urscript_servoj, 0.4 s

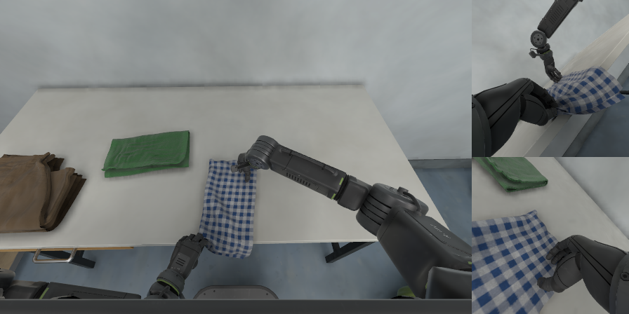R joints 44 23 -69 86 34 -65 46, 505 -29 819, -23 2 -97, 94 28 -21, 35, tips 12 15 104, 18 63 105, 3 62 105, -11 64 102, -24 66 92. L joints 20 51 -106 121 -69 -69 108, 273 96 818, 52 -22 -83, -76 32 -56, 0, tips 13 -38 102, 19 -47 105, 3 -47 105, -11 -42 102, -24 -44 92. Torso joints 793. Base. Head 0 54. Camera 125 1 1453, 58 0 -81, 0 -100 0
servoj([0.7595, 0.3955, -1.2085, 1.5063, 0.5950, -1.1350, 0.7992]) # right
rq_move(144) # right
set_thumb([0.012, 0.015, 0.104]) # right
set_index([0.018, 0.063, 0.105]) # right
set_middle([0.003, 0.062, 0.105]) # right
set_ring([-0.011, 0.064, 0.102]) # right
set_little([-0.024, 0.066, 0.092]) # right
servoj([0.3530, 0.8936, -1.8453, 2.1052, -1.2111, -1.1966, 1.8805]) # left
rq_move(255) # left
set_thumb([0.013, -0.038, 0.102]) # left
set_index([0.019, -0.047, 0.105]) # left
set_middle([0.003, -0.047, 0.105]) # left
set_ring([-0.011, -0.042, 0.102]) # left
set_little([-0.024, -0.044, 0.092]) # left
set_torso([0.793])
set_base([0.000, 0.000, 0.0000])
set_head([-0.0002, 0.9478])

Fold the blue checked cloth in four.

servoj([0.7905, 0.3656, -1.2269, 1.4431, 0.6221, -1.1011, 0.7603]) # right
rq_move(141) # right
set_thumb([0.012, 0.016, 0.104]) # right
set_middle([0.003, 0.065, 0.106]) # right
servoj([0.3530, 0.8930, -1.8452, 2.1035, -1.2113, -1.1960, 1.8818]) # left
set_thumb([0.015, -0.051, 0.096]) # left
set_index([0.017, -0.037, 0.101]) # left
set_middle([0.004, -0.042, 0.103]) # left
set_ring([-0.011, -0.043, 0.102]) # left
set_base([0.000, 0.000, 0.0001])
